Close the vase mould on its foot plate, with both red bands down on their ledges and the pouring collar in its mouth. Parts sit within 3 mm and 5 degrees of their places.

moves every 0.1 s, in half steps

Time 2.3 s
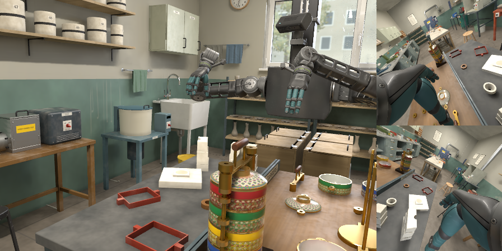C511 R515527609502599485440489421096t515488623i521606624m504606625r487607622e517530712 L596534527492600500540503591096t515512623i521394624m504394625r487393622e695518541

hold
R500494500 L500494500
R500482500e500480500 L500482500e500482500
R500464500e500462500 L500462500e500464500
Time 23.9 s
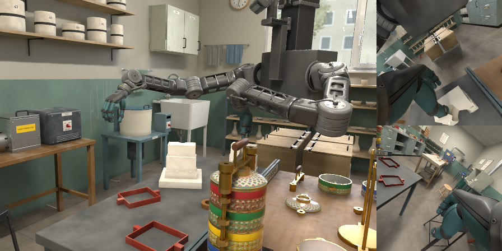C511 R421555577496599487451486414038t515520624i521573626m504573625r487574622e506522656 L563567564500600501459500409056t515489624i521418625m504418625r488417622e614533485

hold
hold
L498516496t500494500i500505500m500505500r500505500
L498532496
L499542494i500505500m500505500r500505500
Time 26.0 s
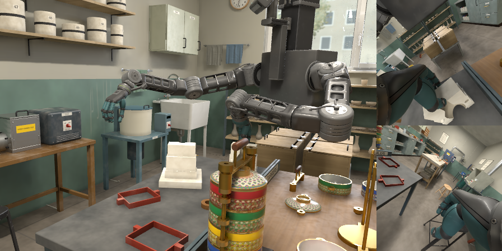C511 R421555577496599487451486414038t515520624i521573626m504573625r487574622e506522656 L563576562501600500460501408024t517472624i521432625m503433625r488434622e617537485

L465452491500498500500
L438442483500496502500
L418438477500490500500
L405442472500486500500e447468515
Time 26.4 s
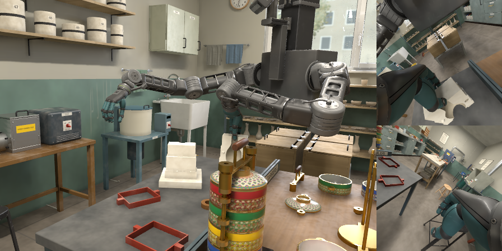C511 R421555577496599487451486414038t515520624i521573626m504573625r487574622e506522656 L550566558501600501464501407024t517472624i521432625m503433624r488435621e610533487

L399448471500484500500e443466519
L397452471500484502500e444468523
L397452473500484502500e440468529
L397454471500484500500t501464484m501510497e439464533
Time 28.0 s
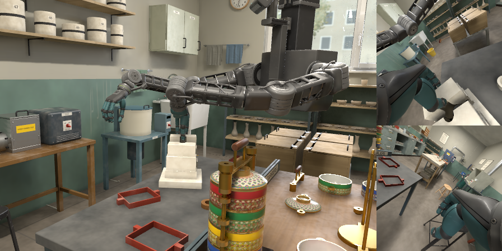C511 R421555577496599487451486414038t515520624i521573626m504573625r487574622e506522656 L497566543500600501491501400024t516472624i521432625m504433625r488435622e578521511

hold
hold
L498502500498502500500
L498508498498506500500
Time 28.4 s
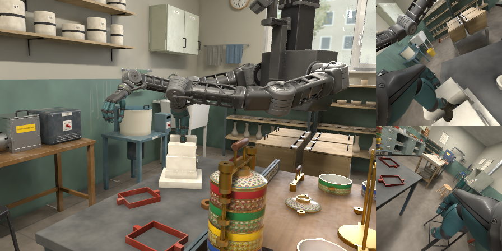C511 R421555577496599487451486414038t515520624i521573626m504573625r487574622e506522656 L497567543500600500490500400024t516472624i521432625m504433625r488435622e579522511

L498514496498508500500
L497514494498508500500
L499510492
L499504488t500464484m501510496
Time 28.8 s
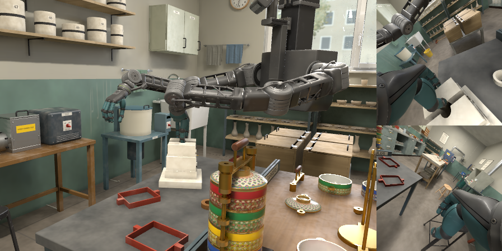C511 R421555577496599487451486414038t515520624i521573626m504573625r487574622e506522656 L497570542500600499486499401024t516472624i521432625m504433625r488435622e577522513

L499502484
L499502484
hold
hold
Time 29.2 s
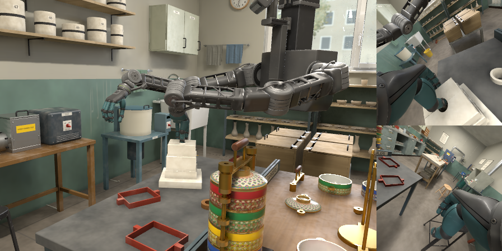C511 R421555577496599487451486414038t515520624i521573626m504573625r487574622e506522656 L497570540500600499486499401024t516472624i521432625m504433625r488435622e577522513

hold
L498502498t499472489i500517495m500508497r500505499
Lt499490497i500506498m500503499r500502500
Lt500501500i500499500m500499500r500499500
Lt500503500i500497500m500497500r500497500
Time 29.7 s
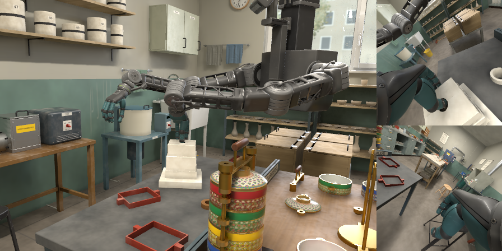C511 R421555577496599487451486414038t515520624i521573626m504573625r487574622e506522656 L497571539500600499486499401028t516474624i521431625m504432625r487434622e577522513

Lt500504500i500495500m500495500r500495500
Li500497500
Lm500499500
Lt499503500i500502500r500498500
Lt499502500
L500498502i500501500
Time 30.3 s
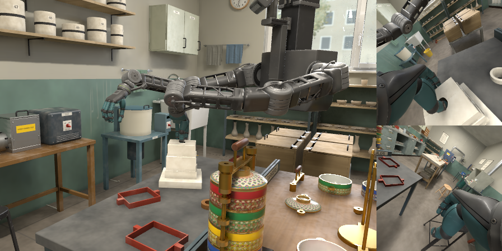C511 R421555577496599487451486414038t515520624i521573626m504573625r487574622e506522656 L497571539500600499486499401035t515478624i521429625m504429625r487428622e577522513

L500492502
L500478502m500499500
L500462500
L500442500e499470490
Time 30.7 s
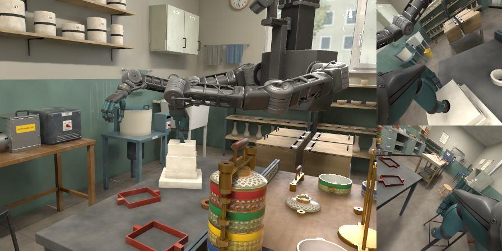C511 R421555577496599487451486414038t515520624i521573626m504573625r487574622e506522656 L497567540500600499486499401035t515479624i521428625m504428625r487428622e577520513

L500424498
L500412498
L500412500
L502424502
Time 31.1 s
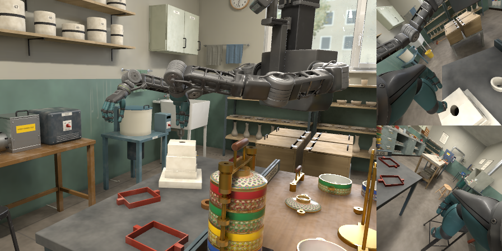C511 R421555577496599487451486414038t515520624i521573626m504573625r487574622e506522656 L497550539500600499486499401035t515479624i521428625m504428625r487428622e577513511

L502442502
L500468500
L500488500
hold
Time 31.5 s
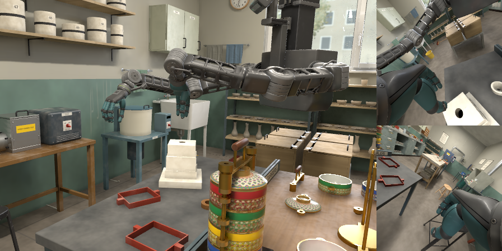C511 R421555577496599487451486414038t515520624i521573626m504573625r487574622e506522656 L497543540500600499486499401035t515479624i521428625m504428625r487428622e576509511

hold
hold
R500478500
R500452500
R500420500
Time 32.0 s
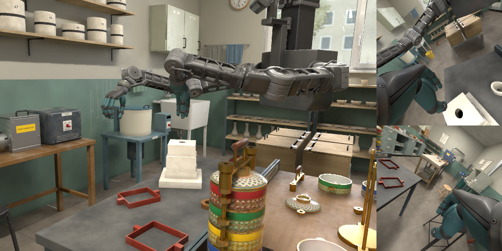C511 R421549577496599487451486414038t515520624i521573626m504573625r487574622e506520656 L497543540500600499486499401035t515479624i521428625m504428625r487428622e576509511

R498404500
R500394500
R500392498
R500392500
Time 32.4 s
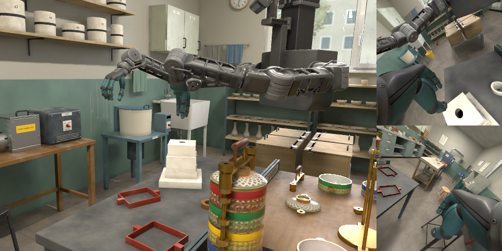C511 R421528577496599487451486414038t515520624i521573626m504573625r487574622e504511654 L497543540500600499486499401035t515479624i521428625m504428625r487428622e576509511

R500396500
R502414500
R502434500
R500464500
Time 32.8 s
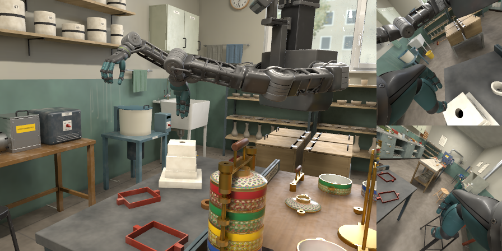C511 R422512577496599487452486414038t515520624i521573626m504573625r487574622e504500649 L497543540500600499486499401035t515479624i521428625m504428625r487428622e576509511

hold
hold
hold
B500500503
B501501510
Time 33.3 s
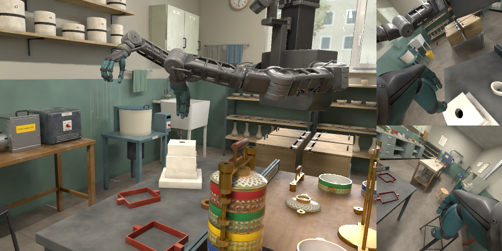C511 R421511577496599487452486414038t515520624i521573626m504573625r487574622e504498648 L497543539500600499486499401035t515479624i521428625m504428625r487428622e576509511

B502502521
R502500496 B504502533
B505503545
B507504555
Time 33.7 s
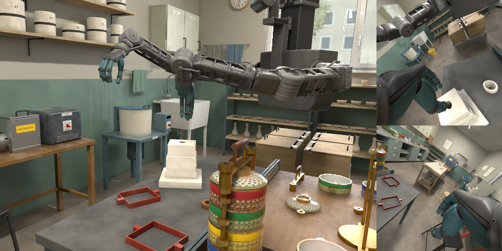C511 R424511559497599487459486410038t515520624i521573626m504573625r487574622e501498637 L503543528500600499494499400035t515479624i521428625m504428625r487428622e584509506

B508504564
B510504571
B510504577
B511504581
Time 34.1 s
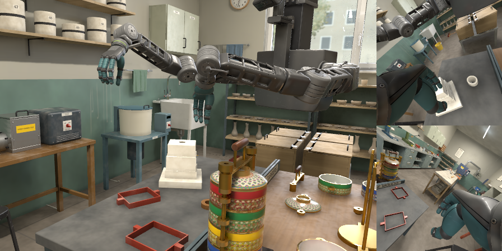C511 R436511518500599486477487404038t515520624i521573626m504573625r487574622e497498609 L519543503500600499514499401035t515479624i521428625m504428625r487428622e603509497

B512504584
B513503585
B512502585
B512501582
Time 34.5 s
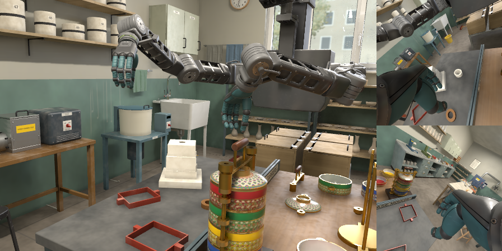C511 R460511472503599487500487401038t515520624i521573626m504573625r487574622e497498575 L544543477500600499537499407035t515479624i521428625m504428625r487428622e627509491

B511500578
B510500572
B509500565
B508499556
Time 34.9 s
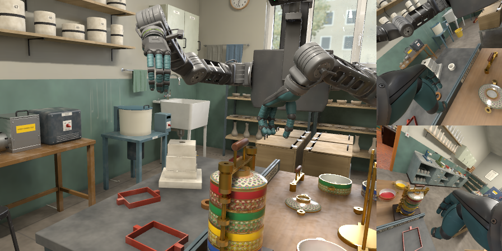C511 R489511439505599487521487403038t515520624i521573626m504573625r487574622e504498547 L570543461501600499555499416035t515479624i521428625m504428625r487428622e648509492

B506498547
B505499536
B503500524
B502500512
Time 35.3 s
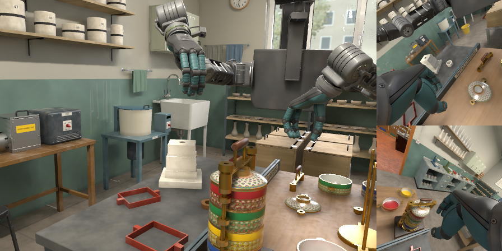C511 R506511424507599488531487406038t515520624i521573626m504573625r487574622e509498534 L584543455501600499564499423035t515479624i521428625m504428625r487428622e658509494

hold
hold
hold
hold
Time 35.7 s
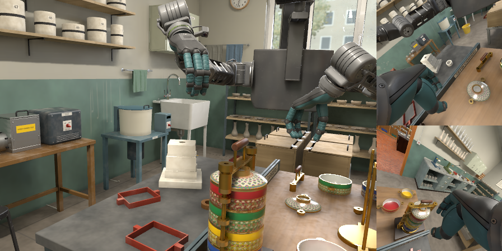C511 R506511423507599488532486406038t515520624i521573626m504573625r487574622e509498533 L585543454501600499564499423035t515479624i521428625m504428625r487428622e659509494

Ri500501500
Rt500495501i500507501m500494497r500498499
Rt500485502i498518502m500482485r501483491
Rt500475500i496524500m501472466r502471473
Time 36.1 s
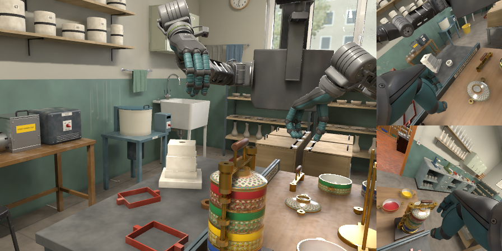C511 R507511423507599488532486406044t515515625i520581627m504566620r488569620e509498533 L585543454501600499564499423035t515479624i521428625m504428625r487428622e659509494

Rt500474498i495524497m502477459r502469457
Rt500482497i496515496m502489466r502483456
Rm501498482r501495472
Rm500500493r500501489
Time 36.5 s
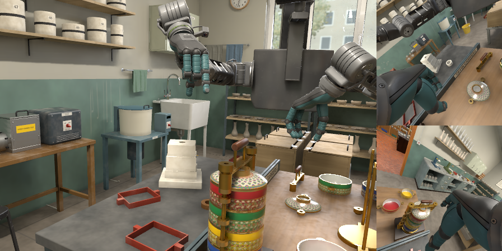C511 R507511423507599488532486406069t515489623i515603625m506543577r490539570e509498533 L585543454501600499564499423035t515479624i521428625m504428625r487428622e659509494

Ri500503499r500501496
Rm500500499 Li500499500
Lt500505502i499493502m500507497r500502499
Lt500516502i498481502m500518484r501517490
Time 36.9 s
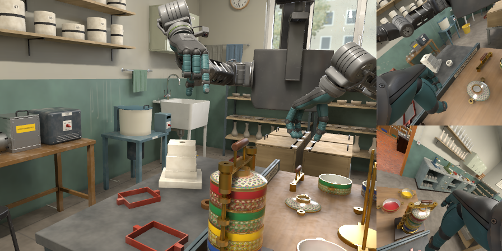C511 R507511423507599488532486406071t515488623i515604624m506543574r490540566e509498533 L585543454501600499564499423037t515480624i521427626m504429624r487428622e659509494

Lt500526500i496474500m501527465r502528474
Lt500527498i495474497m502522459r502529457
Lt500519497m501508471r502514459
Lt500510498m501500484r501504472
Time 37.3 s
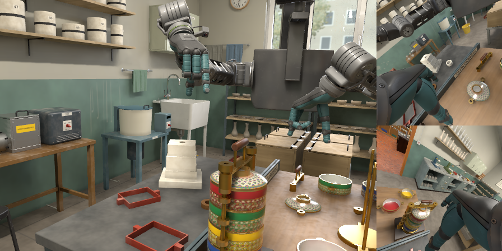C511 R507511423507599488532486406071t515488623i515604624m506544574r490540566e509498533 L585543454501600499564499423067t515509624i516396624m506457582r490460580e659509494

Lm500500492r500501490
Lr500500494
Lm500501498
R496506500t500507501i500492501 L496500500502496500500t500492501i500513501
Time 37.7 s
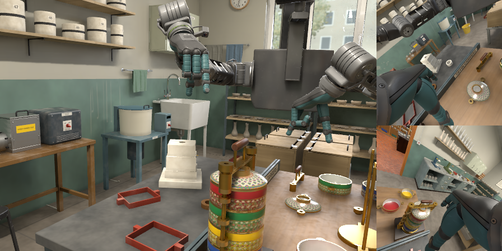C511 R507511423507599488532486406071t515488623i515604624m506544574r490540566e509498533 L585543454501600499564499423072t515512623i515395624m506456574r490460567e659509494

R486528505500504500500t500511501i500488501 L488500503506484495500t500488501i500517501
R473554508502510500500t500515501i500488501 L480500504507474491500t500486501i500515501
R459580514504522500500t500512500 L480500504511466489500t500488500i500513500
R455594514504532498500t500512500i500492499 L484498501513464489500t500487500i500513500
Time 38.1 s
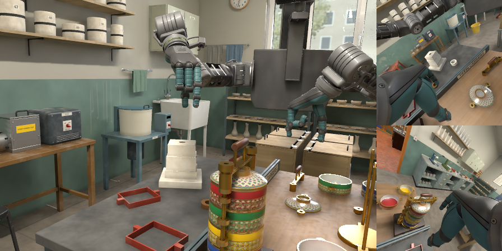C511 R502520425506599489525488404049t515503624i515591626m506544574r490540566e505505536 L582543455505600505575499434048t515498624i515413625m506456575r490460566e657509494

R451604514504538498500t500513500i500491500 L488498499513462491500t500487500i500512500
R451604514504540498500t500513500i500490500 L488500499513462491500t500488500i500505500
R449602514504542496500t500511500i500489500 L490500499513462493500t500490500i500505500
R449602516504542496500t500509500i500489500 L488500499515464493500t500495499i500507499m500500499
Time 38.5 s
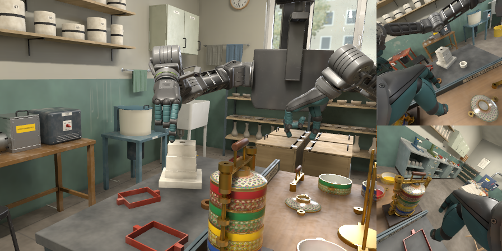C511 R492541428505599490497490401029t515518624i515579626m506544574r490540566e498518543 L580542455509598517590499456028t515483624i515424625m506456574r490460566e657510494

R449604516504540496500t500503499i500494499e482536528 L490500499516464495500t500502500i500501500m500500499
R451604516504540496500t500498500 L490500499516464497500t500496500i500505500
R447602515504540496500t501500500i500496500 L492500499516462497500t501482496i502517496m500500498r500500498
R451604514504540496500t501517497i502481496m500500498r500500498 L492500501516462497500t500498500i500501500m500500501r500500501e524510496
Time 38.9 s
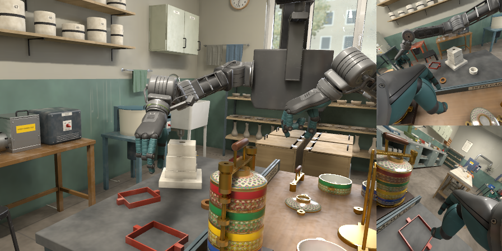C511 R482562431506599491469494405023t515520624i515572625m506543574r490540566e496525548 L578542456507595530598499480017t515477624i516432625m506456573r490460565e660512494

R451604514504540496500t500504500i500497500m500501500r501500500 L490500501516464499500t500503501i499494501r500500501e528508498
R455604514504538496500t501514497i501488497m500500499r500500499 L492502499516464501500r500500501
R461602513502530498500t500494501i499509502m500500501r500500501 L492502499516464501500
R469594511500522498500t500495501 L492500499516462501500t500501500
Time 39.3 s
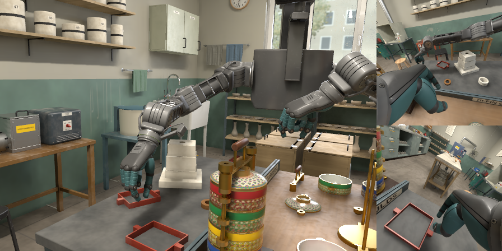C511 R472583434507599492446497416006t516532623i516561624m506544573r490540565e499531548 L576542456498591541600499506023t515479625i515427626m506456574r490460566e665515494

R480578506t499492502 L492500501516462503500
R490556503500504500500 L492500501516462505500
R498528500 L494502501517464507500
L492500501515464507500
